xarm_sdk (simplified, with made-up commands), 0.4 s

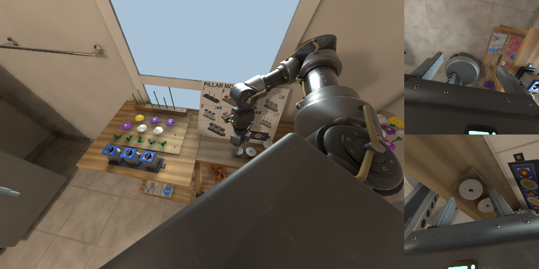R 302 -396 59, -17 -6 -98, 33 -94 0, 68. L 481 440 202, 0 0 -100, 68 -74 0, 110. Base. Head -34 54. Camera 111 -41 649, 49 -33 -81, -56 -83 0
right.set_servo_cartesian([302.3, -395.9, 58.9, -179.8, 10.2, 19.5])
right.set_gripper_position(529)
left.set_servo_cartesian([480.8, 440.0, 202.2, 180.0, -0.3, 42.5])
left.set_gripper_position(850)
base.move(0.0, 0.0, 0.0)
head.move(-33.7, 53.8)

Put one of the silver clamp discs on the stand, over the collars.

right.set_servo_cartesian([302.5, -395.9, 32.2, -179.8, 10.2, 19.5])
left.set_servo_cartesian([481.0, 440.4, 201.9, 180.0, -0.3, 42.5])
